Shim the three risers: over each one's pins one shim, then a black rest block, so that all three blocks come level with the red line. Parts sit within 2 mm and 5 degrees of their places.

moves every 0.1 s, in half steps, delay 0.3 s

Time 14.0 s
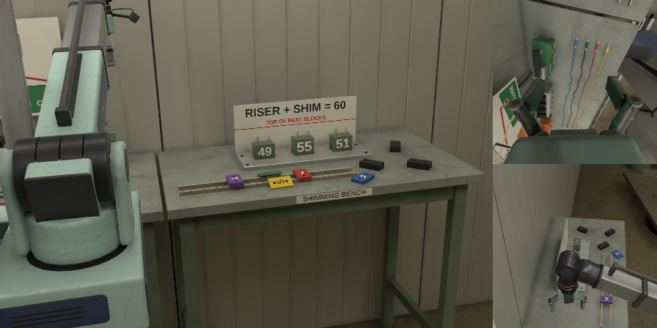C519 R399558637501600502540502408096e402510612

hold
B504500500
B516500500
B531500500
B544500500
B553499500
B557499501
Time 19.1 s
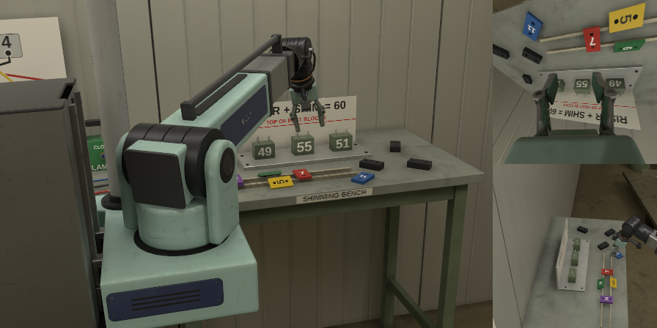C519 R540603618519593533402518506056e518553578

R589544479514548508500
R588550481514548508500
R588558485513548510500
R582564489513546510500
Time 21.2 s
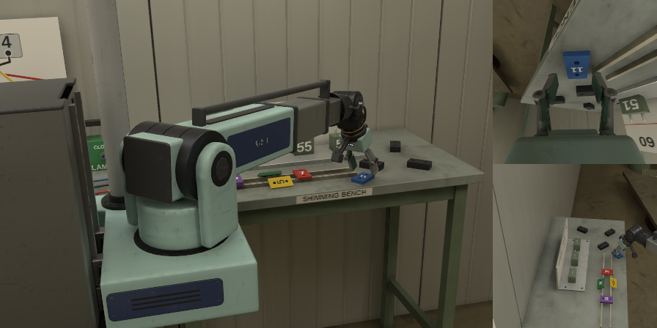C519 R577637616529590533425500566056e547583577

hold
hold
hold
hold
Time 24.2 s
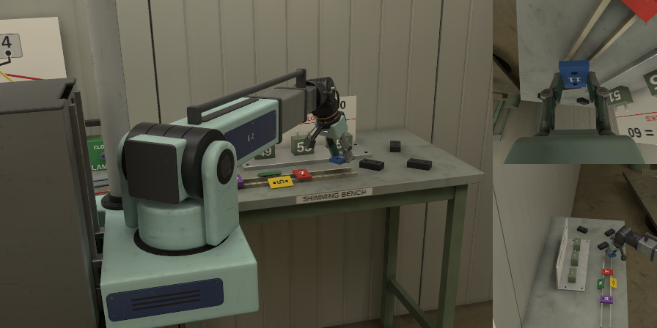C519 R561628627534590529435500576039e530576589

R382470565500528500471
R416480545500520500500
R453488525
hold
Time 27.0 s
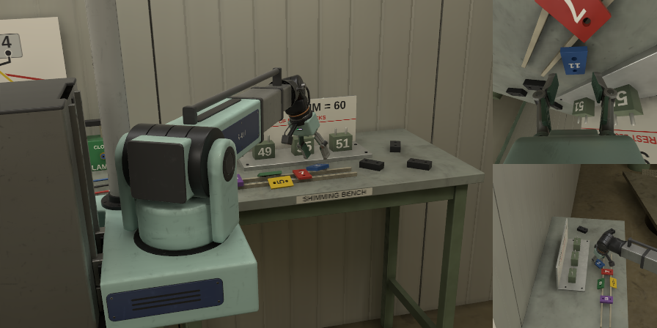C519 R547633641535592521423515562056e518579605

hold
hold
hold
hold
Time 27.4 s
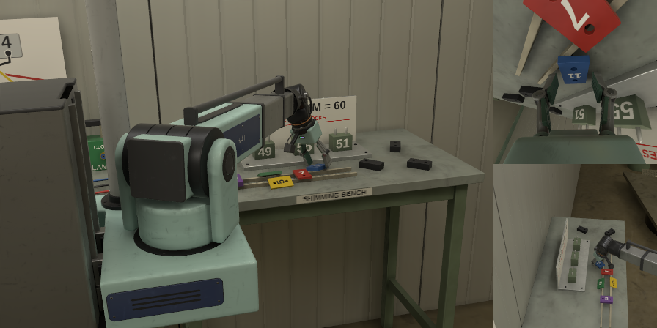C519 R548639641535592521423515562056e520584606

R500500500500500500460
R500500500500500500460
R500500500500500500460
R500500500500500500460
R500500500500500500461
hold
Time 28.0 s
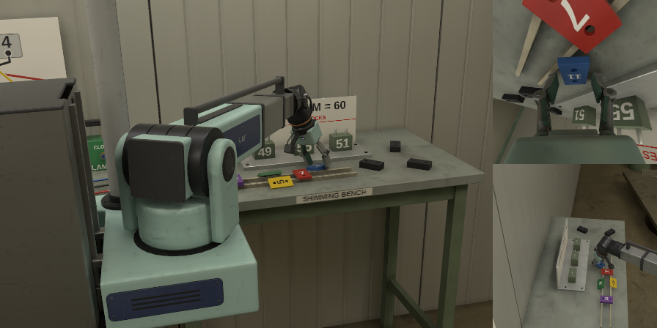C519 R548639641535591521423515562048e520585606

R500488500
R497466501
R485444504502506501500
R466430513504514500500
R439430523507526499500
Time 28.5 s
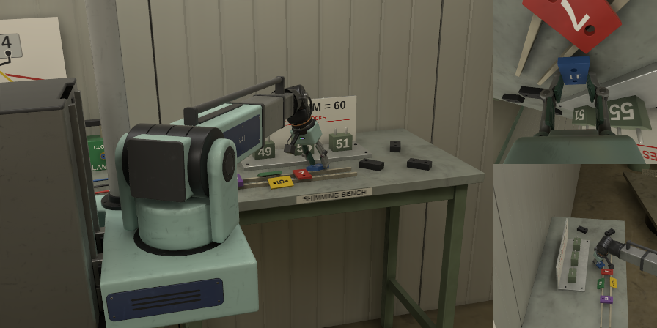C519 R548639641535591521423515562039e520585606

R414436535510536498500
R396442541512544499500
R385446544514548498500
R385450549514548498500
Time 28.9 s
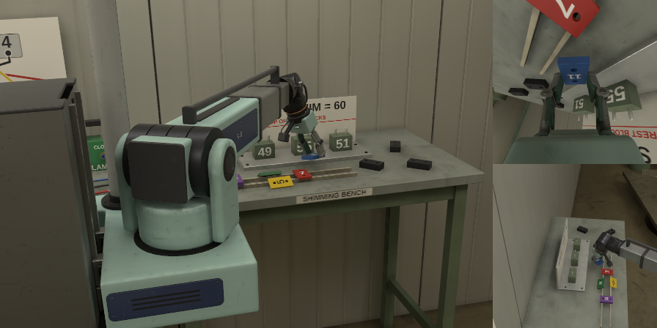C519 R543629643536591520427514567039e515576607

R389454555514548498500
R400462565513548500500
R416472574513546500500
R436484574512542499500
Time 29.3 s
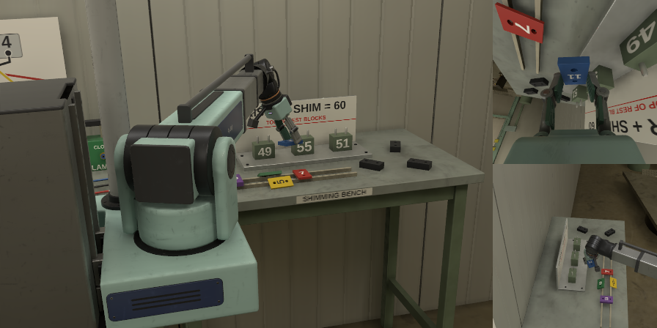C519 R526620650542589517446510584039e498570616

R457494570512536499500
R473500554507526499500
R487502534
hold
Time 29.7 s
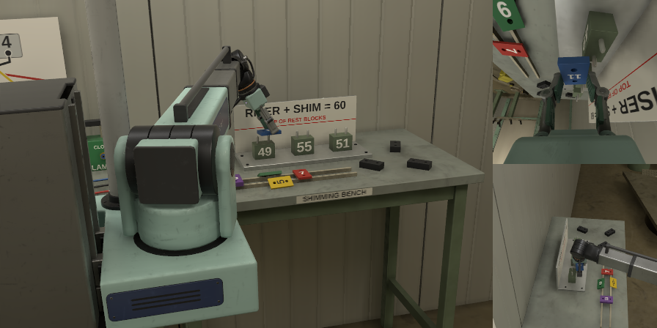C519 R512615661546588512469503595039e483566629

R498500504502502501500
hold
hold
R501504498
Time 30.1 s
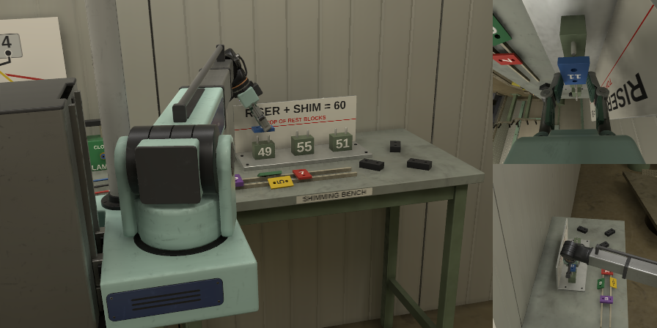C519 R509615668548587509480501598039e480566638

R501510498501500498500
R499514497
R498516499
R498518499
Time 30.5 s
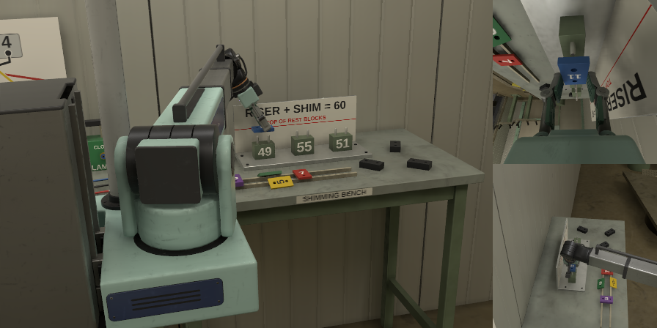C519 R509615668548587509481500598039e480566637

R500520500
R500524500
R500528500
R500532500
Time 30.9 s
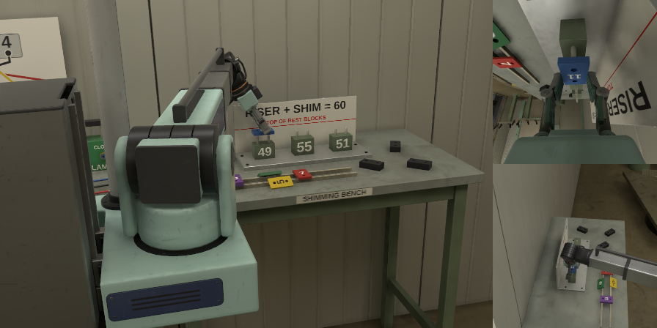C519 R509618667548587510481500598039e479569637

R500532500
R500524500
hold
hold
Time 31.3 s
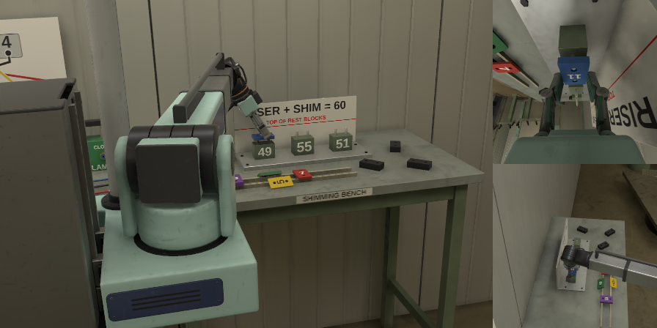C519 R509622667548587510481500598039e479572637

hold
R500502500500500500517
hold
hold
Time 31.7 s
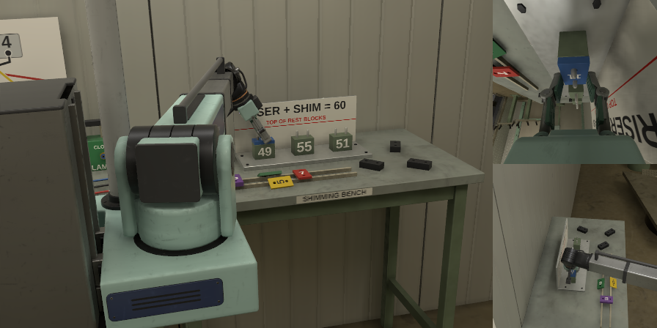C519 R509625667548587510481500598039e479575637

hold
hold
hold
hold
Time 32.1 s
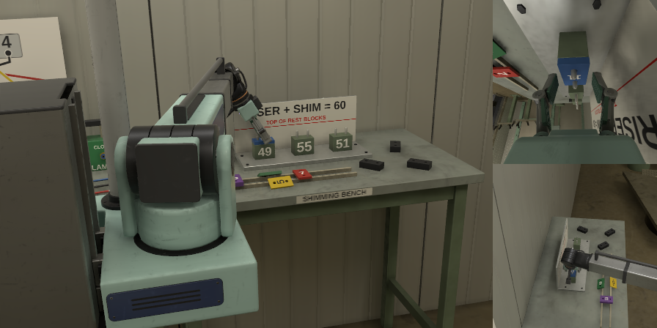C519 R509625667548587510481500598056e479575637

hold
R496478498500496500500
R495458498500490500500
R504438491500484500500
R523436484500478500500
R555456475500474500500
R586480465500472500500
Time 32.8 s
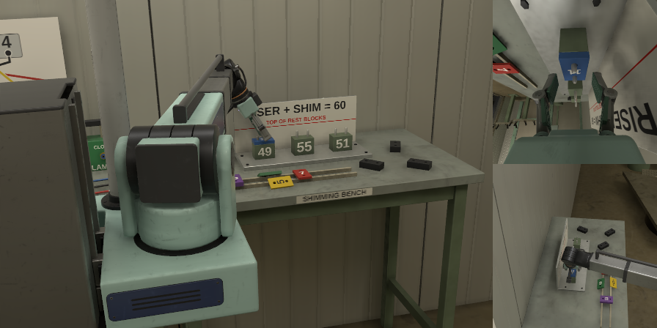C519 R508621667548587511478500597056e479573636

R609502458500472500500
R624514455500472500526
R629520453500472500500
R630522451500472500500
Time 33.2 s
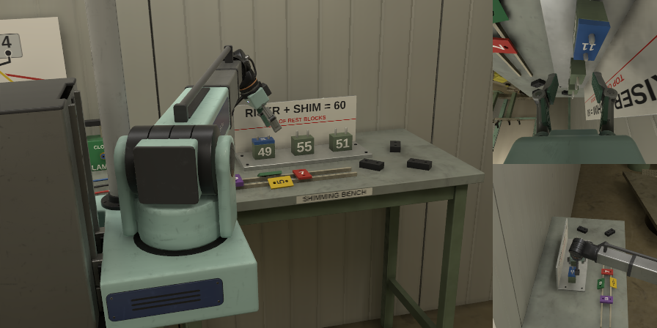C519 R517615663546587518464500593056e486566629

R630524451501472498500
R630522451501472498500
R630522451501472498500
R630522451501472498500
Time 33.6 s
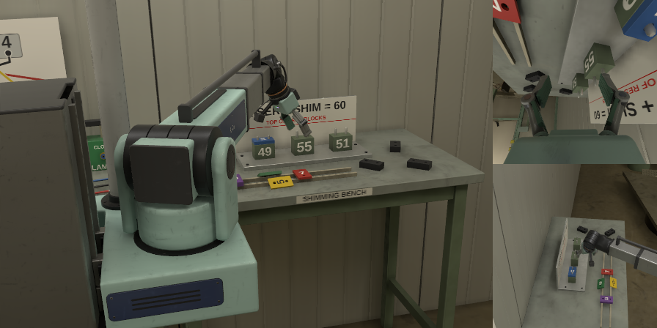C519 R538618655542587525450500587082e505568619

R630524451500472500500
R630524451500472500500
R629526453500474500500
R623528457501476498500
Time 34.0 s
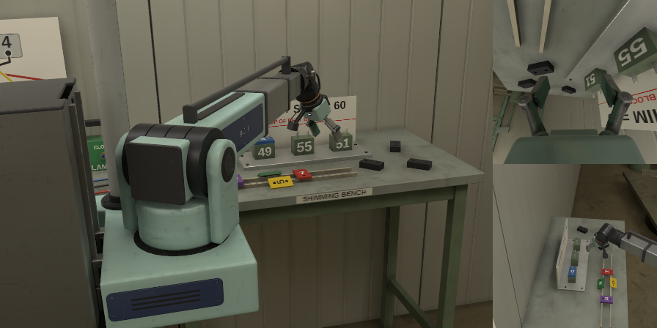C519 R558622648538587531437500578082e525572608

R602530469501478498500
R574530481501480498500
R544522491500486500500
hold
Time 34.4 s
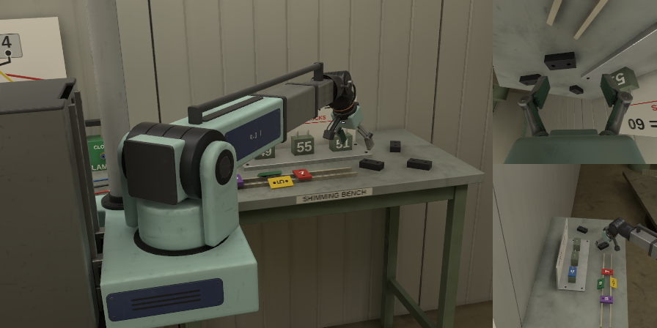C519 R579626640533587537426500568082e545575599

hold
hold
hold
R507518510
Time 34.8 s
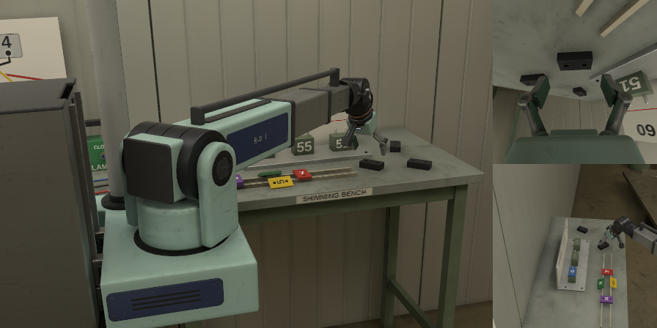C519 R586629638531587539421500562082e555579595

R512534521
R517548525
R515552525500498500500
R511550518
R508544512
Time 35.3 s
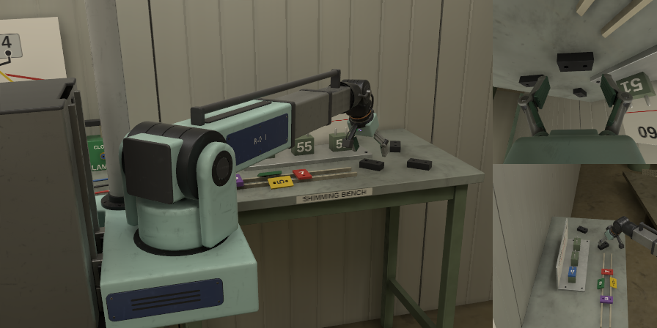C519 R587631640531587539421500562082e556581596

R506530507
hold
hold
R500502500
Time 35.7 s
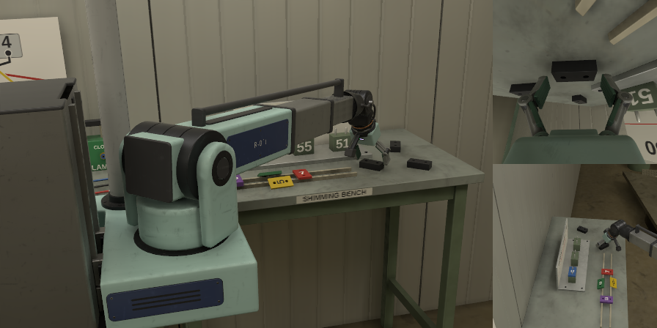C519 R589639643530587539421500561082e558587600

hold
hold
R500500500500500500460
R500500500500500500460
R500500500500500500460
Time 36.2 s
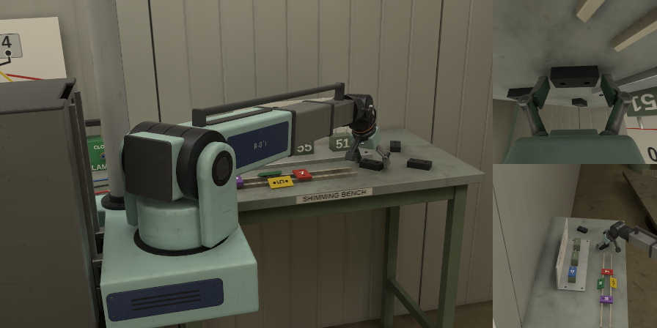C519 R589641643530587539421500561082e559589600

R500500500500500500460
R500500500500500500490
R500500500500500500490
R500488500500500500490
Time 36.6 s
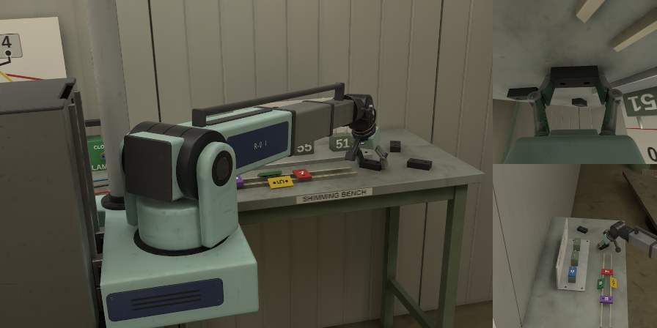C519 R589641643530587540421500561065e559589600

R497468501
R483446503500496500500
R458434505500490500500
R427436511500482500500
R397444515500472500500
R375456518500466500500
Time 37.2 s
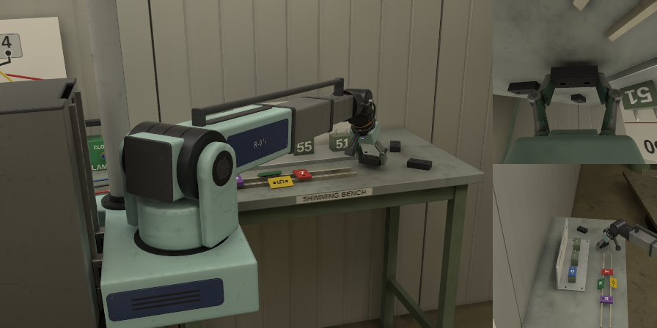C519 R588637644530587540420500560065e558586600

R364464519500464500500
R359466519500462500500
R358468521500462500500
R358468521500462500500
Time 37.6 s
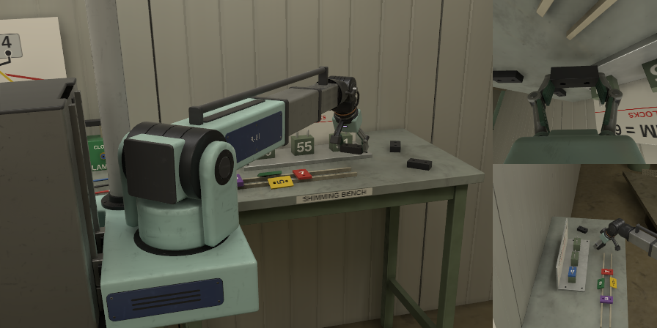C519 R572628646524587543412500548065e548578600

R358466521502462501500
R359466519502462501500
R359466519502462501500
R359468524499462502500
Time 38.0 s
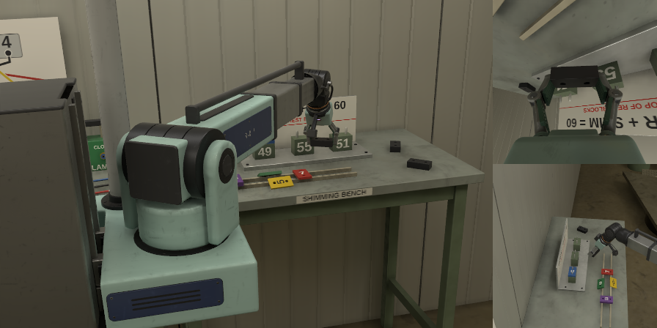C519 R549623650515587547404501528065e533574600

R362470532500460500500
R375474544500462500500
R395482558500462500500
R422490566499466502500
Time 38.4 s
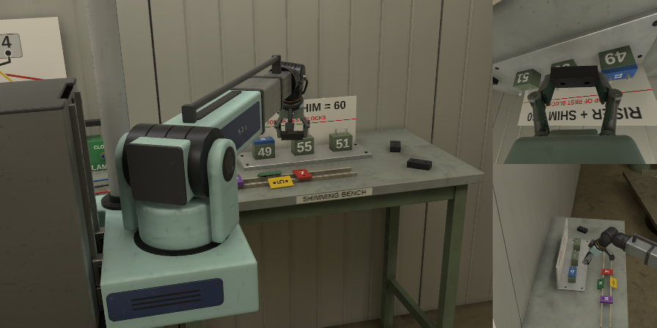C519 R527618654504587550400500508065e518570601

R449498565499472502500
R471500550499480502500
R487500529
hold
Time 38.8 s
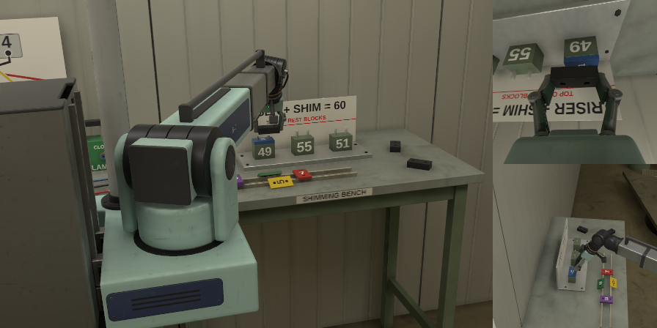C519 R510615663494587549401500487065e508567609

R498498504
hold
hold
R497504501503500499500
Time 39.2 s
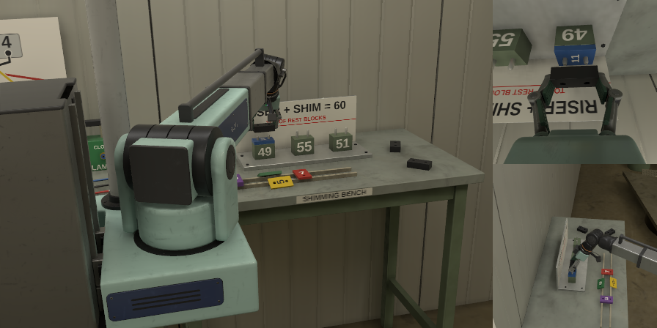C519 R508616668490587548402500481065e507567616

R497508501
R496512500
R497514501
R498516499
R500520500
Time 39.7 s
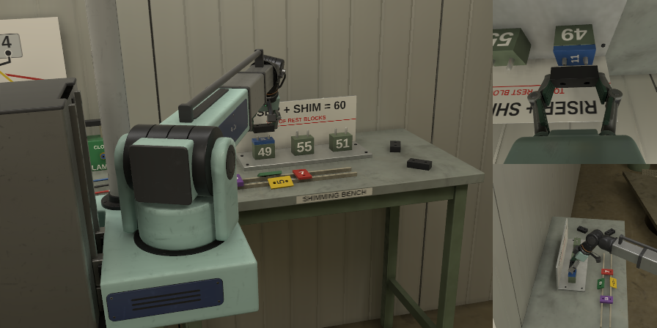C519 R508617668490587549402500481065e507568616

R500524500
R500526500
R501520498
hold
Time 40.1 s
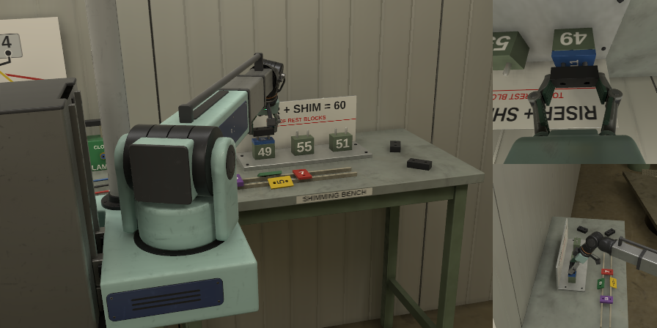C519 R507619668491587549402500481065e506570616

hold
hold
R500502500500500500516
hold
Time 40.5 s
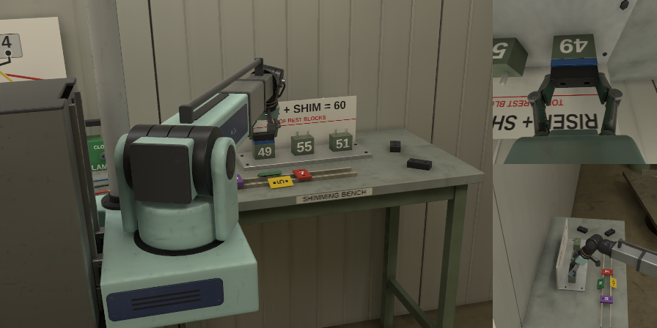C519 R507623668490586549402500481065e507573616

hold
hold
hold
hold
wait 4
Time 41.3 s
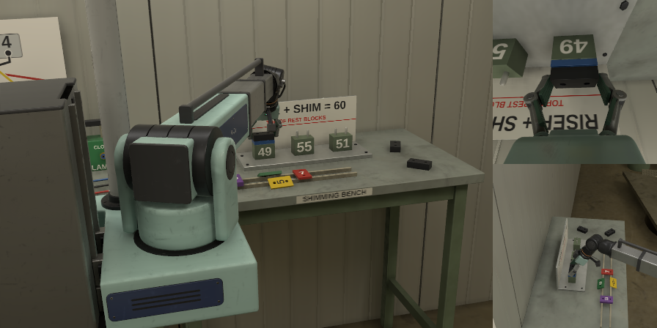C519 R507623668490587549402500481081e507574616

R503492479503498499500
R510484454504498500500
R518478416
R525480388506500501500
R527494367506498501500
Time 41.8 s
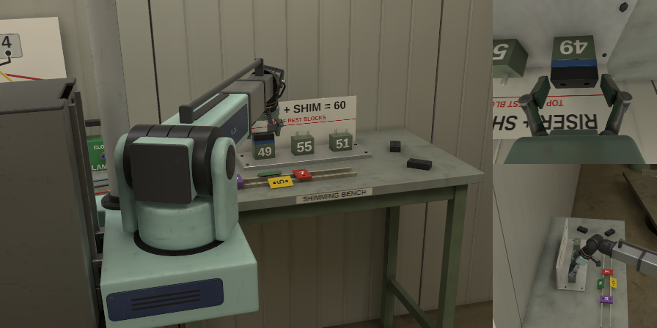C519 R507623667490586550402501480082e507574615

R527508358508498501495
R528520357508498501500
R528526357508498501500
R528526357506498501500
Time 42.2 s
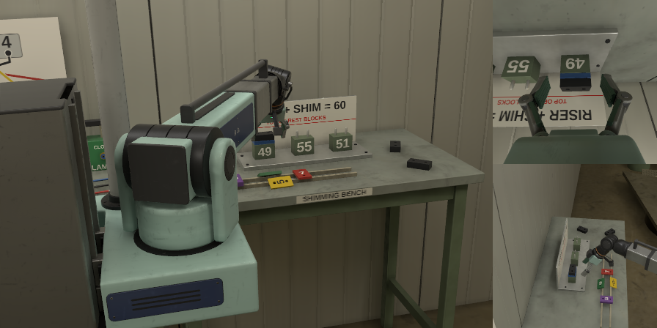C519 R511620649490584553402501479082e509572598

R528528357506498501500
R527530358506498501500
R526532365
R522534389504500500500
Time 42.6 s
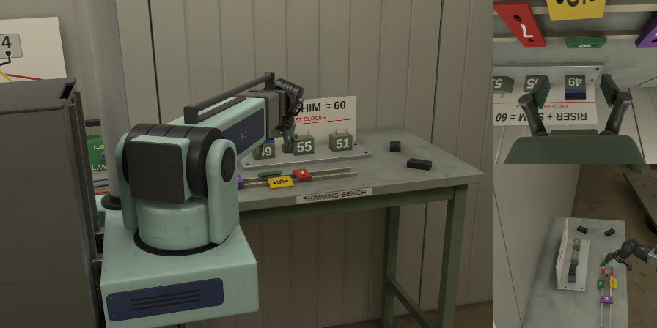C519 R516624626488582556402501478080e512576574

R516532422504500500500
R510524454504500500500
R504514477
hold
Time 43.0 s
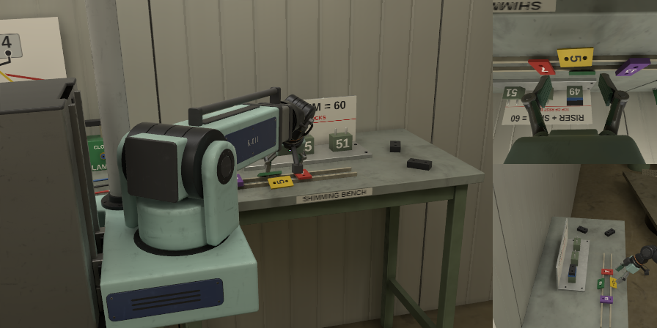C519 R520629605488580559403502478077e515581552

hold
hold
R497512516
R492524532500498500500
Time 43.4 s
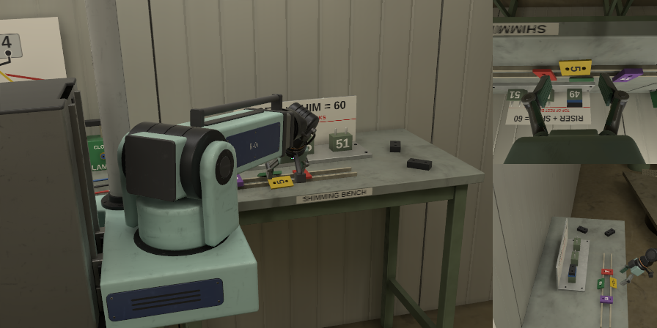C519 R520632601488579560403502478077e515584545

R489534543
R489538543499498502500
R490536537
R493532530
R494522517
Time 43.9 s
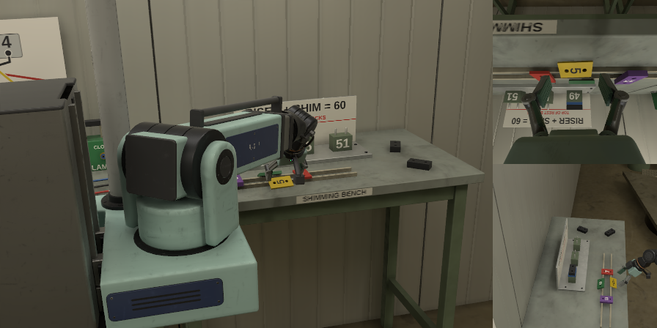C519 R519635605487579560403502477077e515586549

R498512510
R498504504
hold
hold
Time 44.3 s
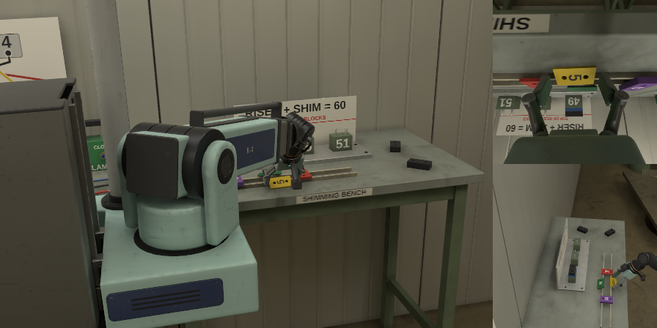C519 R518640610487579560403501477077e515591554

R500500500500500500460
R500500500500500500460
R500500500500500500460
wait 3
R500500500500500500460
R500500500500500500490
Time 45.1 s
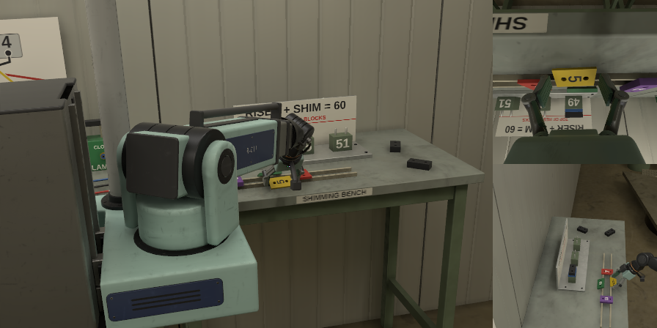C519 R518640611487579560403501477077e515591555

R500496500500500500490
R502478501500500500490
R504456506
R514438528495500498500
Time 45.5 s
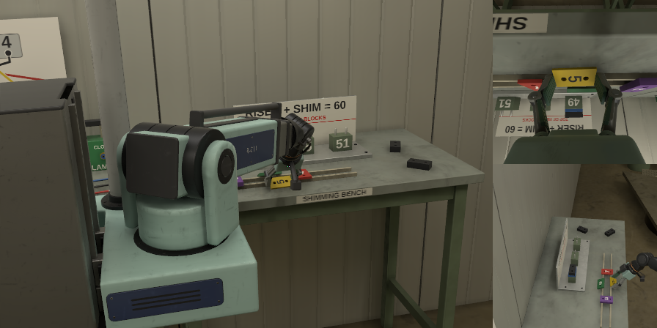C519 R518640611487579560403501477065e515591555

R525430555488500497500
R539436588484502497500
R551444611479502497500
R556452622477504496500
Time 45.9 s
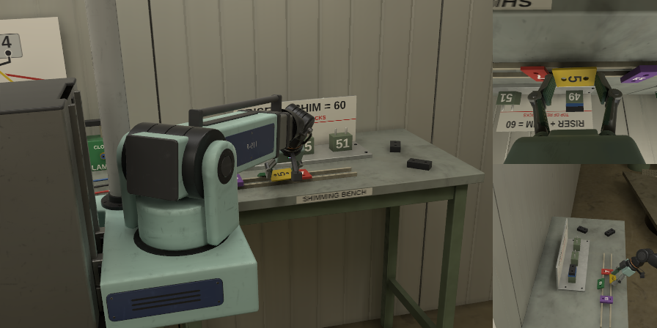C519 R519634613487580559403501477065e515586556

R558454628476504496500
R559454630474504495500
R559456630475502493500
R554460632476502494500
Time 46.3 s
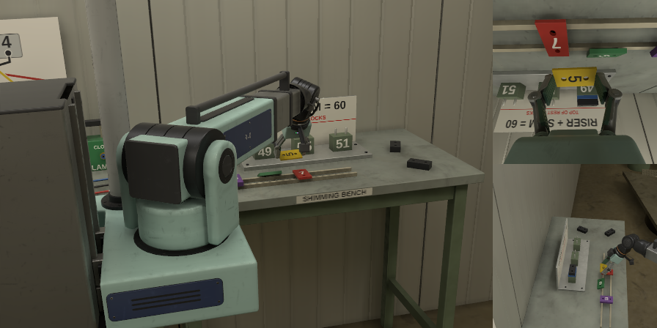C519 R527625630489586549403500478065e522576576

R550464632476502494500
R535474626477502496500
R519482617479502497500
R506492597482502496500
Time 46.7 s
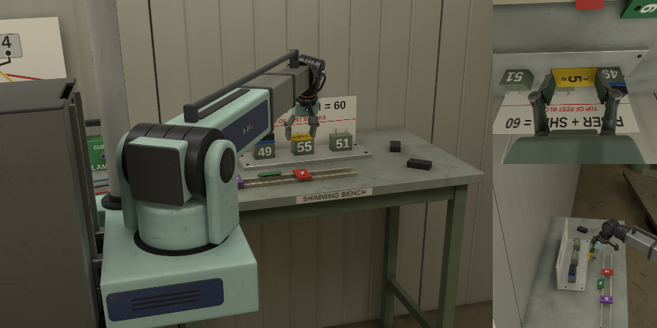C519 R536618651492593537402500479065e530567604

R497498578486502496500
R497502549
R497502525
R499500508498500499500
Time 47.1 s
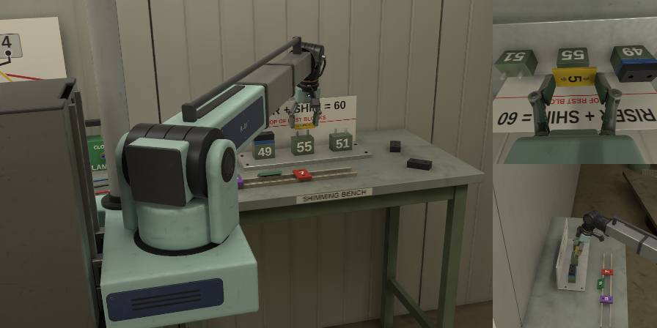C519 R540615669495596526402500480065e534562629

hold
hold
hold
R500508500497500501500
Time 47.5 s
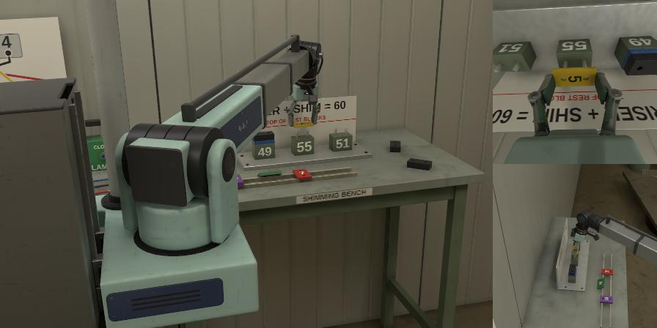C519 R539615674496597523402500480065e533561637

R500518500496500500500
R500524500
R500526500
R500528500
R500530500
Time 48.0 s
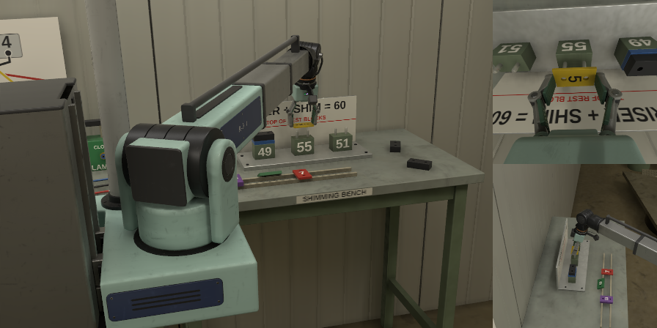C519 R539616674495597522402500480065e533562638

R500534500
R500532500
R500524500
hold
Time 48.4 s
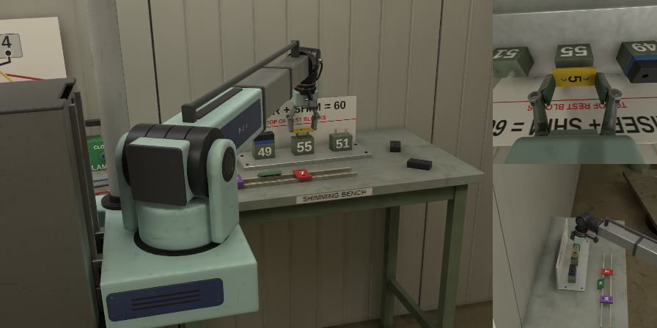C519 R539621674496598521402500480065e533566638

hold
hold
R500502500500500500517
hold
